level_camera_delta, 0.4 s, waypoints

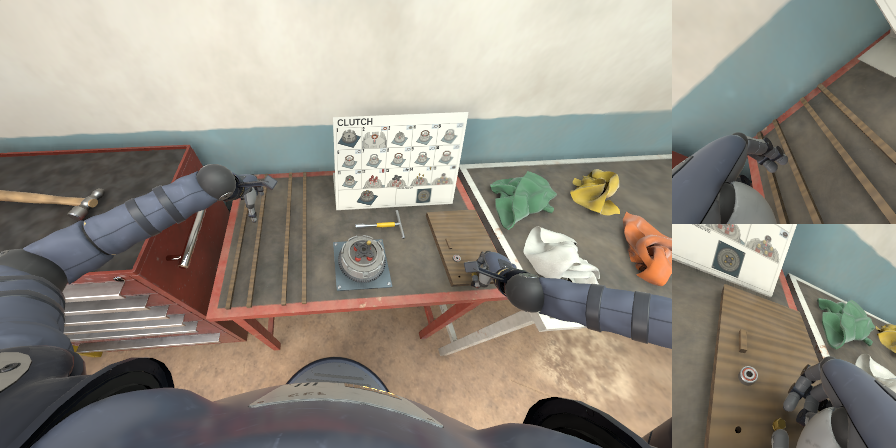R 398 649 285, -5 99 10, 43 -7 90, 10, tips 18 29 106, 18 64 108, 6 43 74, -10 40 66, -21 39 59. L -234 547 458, 0 100 0, 6 0 -100, 84, tips 15 3 125, 24 -97 126, 6 -97 125, -10 -40 66, -22 -39 60. Base. Camera 1475, 0 82 58, 100 0 0

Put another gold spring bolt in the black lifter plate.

R500509500500500500499t500500500i500500500m500500500r500500500l500500500 L500500500500500500499t500499500i500501500m500500500r500500500l500500500 B500500500
